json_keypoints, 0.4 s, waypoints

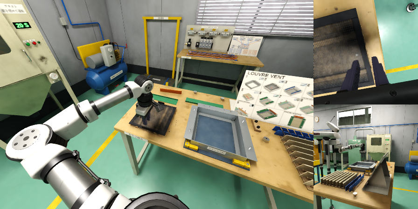R 676 55 97, 2 1 -100, -92 38 -1, 26. Base. Head 0 39. Camera 256 0 551, 78 0 -63, 0 -100 0
{"arm": {"points": [674.5, 54.4, 217.1, 697.5, 46.2, 97.4, 655.3, 63.7, 96.8]}, "base": [0.0, 0.0, 0.000], "head": [-0.001, 0.681]}

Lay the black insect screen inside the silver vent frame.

{"arm": {"points": [678.8, 63.1, 151.0, 701.7, 54.9, 31.3, 659.5, 72.4, 30.7]}}
